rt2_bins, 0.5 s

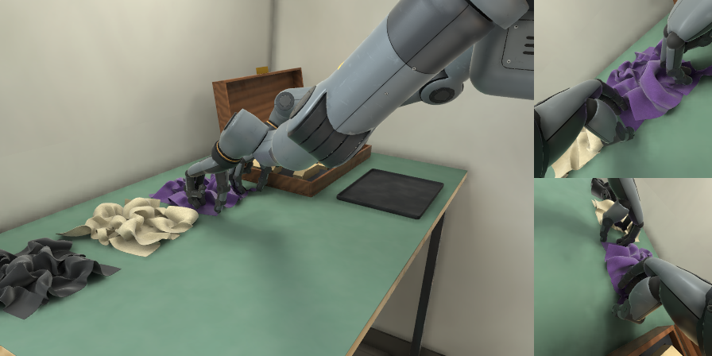R 634 -174 800, 1 1 -100, 62 78 1, 32, tips 17 23 123, 26 71 124, 6 71 124, -13 40 67. L 648 -20 803, 1 -1 -100, -100 2 -1, 34, tips 17 -22 123, 26 -72 125, 6 -72 124, -13 -40 67. Base. Camera 42 745 1224, 48 -81 -34, -85 -52 4

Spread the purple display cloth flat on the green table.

0 128 128 125 128 128 128 171 128 128 128 128 128 128 128 128 128 128 128 128 129 128 125 128 128 128 165 128 128 128 128 128 128 128 128 128 128 128 128 128 128 128
